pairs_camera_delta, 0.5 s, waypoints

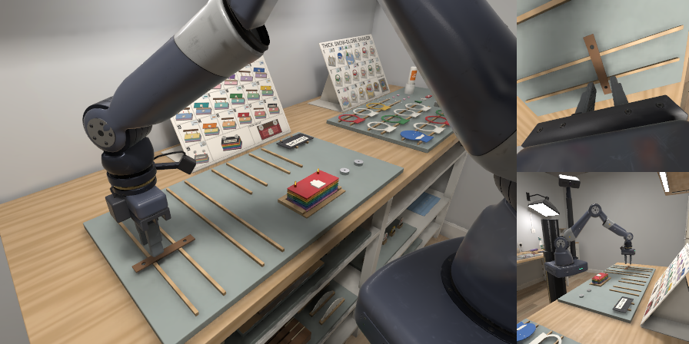R -189 124 532, 2 86 50, 67 36 -65, 29. Base. Camera 428, -2 -87 -50

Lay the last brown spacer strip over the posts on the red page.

position x=-5 y=+22 z=+6 rotation rx=+0.0 ry=-0.4 rz=-0.3 | base forward=+0 left=+0 turn_left=+0.0
